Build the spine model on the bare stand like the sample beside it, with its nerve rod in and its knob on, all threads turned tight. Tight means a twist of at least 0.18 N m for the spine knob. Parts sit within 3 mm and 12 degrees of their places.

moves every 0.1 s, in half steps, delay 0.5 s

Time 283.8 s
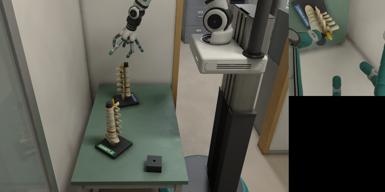C530 R464636625466592518447465577091t500446647i613463629m531543646r468543646l388463630e543497584

hold
hold
hold
hold
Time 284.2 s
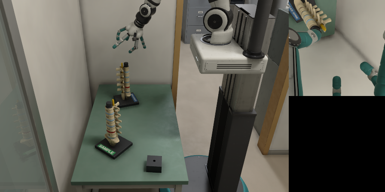C530 R470625622450582526454449573093t500446647i613463629m532544646r468544646l388463630e554491578

hold
hold
hold
hold
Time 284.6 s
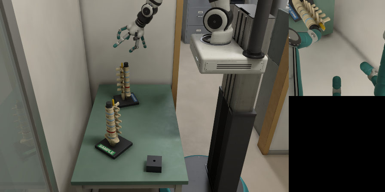C530 R470625622449582527455448572093t500446647i613463629m532544646r468544646l388463630e555491578

hold
hold
hold
hold
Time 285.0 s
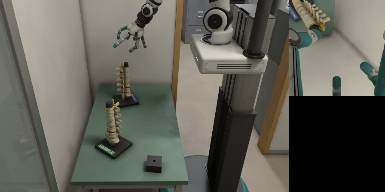C530 R470625622449582527455448572093t500446647i613463629m532544646r468544646l388463630e555491578

hold
hold
hold
hold
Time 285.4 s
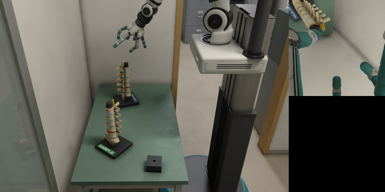C530 R470625622449582527455448572093t500446647i613463629m532544646r468544646l388463630e555491578

done
